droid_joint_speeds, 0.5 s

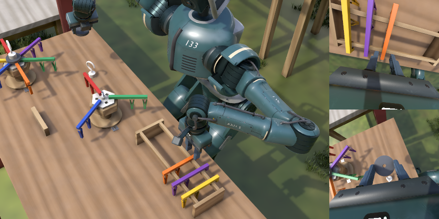R joints 142 57 -126 120 -78 115 -30, 346 -360 978, -9 -51 -85, -98 17 0, 52. L joints 116 85 -102 134 102 -98 49, 302 321 885, 0 -1 -100, -1 -100 1, 32. Torso joints 251. Base. Camera 809 874 1892, -39 -55 -74, -82 57 1

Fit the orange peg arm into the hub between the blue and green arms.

[0.00, 0.00, 0.00, 0.00, 0.00, 0.00, 0.00, 0.61, -0.10, 0.02, -0.05, 0.03, -0.12, 0.10, -0.01, 0.81, 0.000, 0.000, 0.000, 0.000]
